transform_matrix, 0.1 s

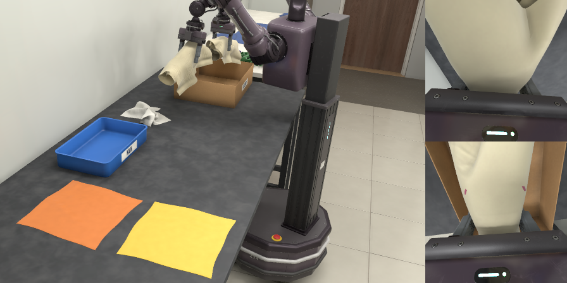R 438 -49 222, 0 0 -100, 98 21 0, 64. L 406 273 244, 0 26 -97, -99 -13 -3, 67. Base. Camera -731 1867 845, 47 -76 -45, -83 -55 6
right matrix: -0.206 0.979 0.003 0.438 0.979 0.206 -0.004 -0.049 -0.005 0.002 -1.000 0.222; gripper: 0.064
left matrix: 0.136 -0.991 0.000 0.406 -0.957 -0.131 0.258 0.273 -0.256 -0.035 -0.966 0.244; gripper: 0.067
base: 0.000 0.000 0.000

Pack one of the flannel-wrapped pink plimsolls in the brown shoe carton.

right matrix: -0.206 0.979 0.004 0.437 0.979 0.206 -0.006 -0.048 -0.007 0.003 -1.000 0.223; gripper: 0.055
left matrix: 0.136 -0.991 0.000 0.405 -0.957 -0.131 0.260 0.273 -0.257 -0.035 -0.966 0.245; gripper: 0.057
